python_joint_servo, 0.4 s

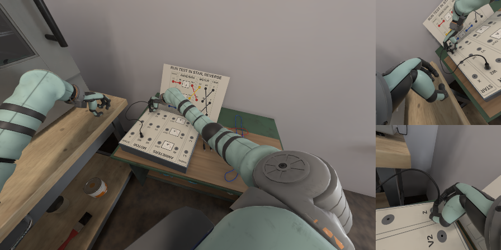R joints 53 27 -7 53 69 -60 27, 705 -229 97, 8 51 -86, 100 -7 5, 2, tips 16 27 90, 16 47 92, 5 38 53. L joints 78 18 -34 58 86 -85 17, 641 -17 224, -7 -6 -100, -66 75 0, 11, tips 14 -22 90, 14 -57 92, 6 -36 62. Torso joints 218. Base. Head -36 41. Camera 143 -49 613, 50 -44 -75, -57 -81 9
right.servo_j([0.922, 0.471, -0.130, 0.924, 1.202, -1.046, 0.467])
right.gripper.move(0.002)
right.move_thumb(0.016, 0.027, 0.090)
right.move_index(0.016, 0.047, 0.092)
right.move_middle(0.005, 0.038, 0.053)
left.servo_j([1.364, 0.314, -0.588, 1.007, 1.495, -1.487, 0.305])
left.gripper.move(0.011)
left.move_thumb(0.014, -0.022, 0.090)
left.move_index(0.014, -0.057, 0.092)
left.move_middle(0.006, -0.036, 0.062)
torso.move(0.218)
base.move(0.000, 0.000, 0.000)
head.move(-0.620, 0.718)

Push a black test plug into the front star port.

right.servo_j([0.918, 0.477, -0.132, 0.957, 1.198, -1.069, 0.502])
right.gripper.move(0.007)
right.move_thumb(0.016, 0.023, 0.091)
right.move_index(0.015, 0.049, 0.092)
right.move_middle(0.005, 0.038, 0.052)
left.servo_j([1.363, 0.317, -0.589, 1.015, 1.495, -1.490, 0.311])
left.move_index(0.014, -0.056, 0.091)
left.move_middle(0.006, -0.037, 0.063)
head.move(-0.619, 0.718)
